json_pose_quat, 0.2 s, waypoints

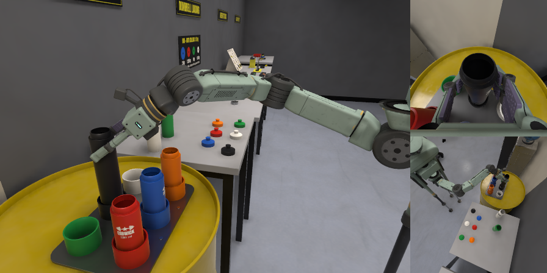R 838 471 190, 64 49 -59, 61 -79 0, 54. Base. Camera 342 811 452, 48 -79 -39, -85 -52 0
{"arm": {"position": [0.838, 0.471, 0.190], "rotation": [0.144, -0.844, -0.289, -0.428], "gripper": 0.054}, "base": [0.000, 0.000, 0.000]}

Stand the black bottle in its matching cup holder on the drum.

{"arm": {"position": [0.838, 0.471, 0.150], "rotation": [0.144, -0.845, -0.287, -0.427], "gripper": 0.040}, "base": [0.001, 0.000, 0.000]}
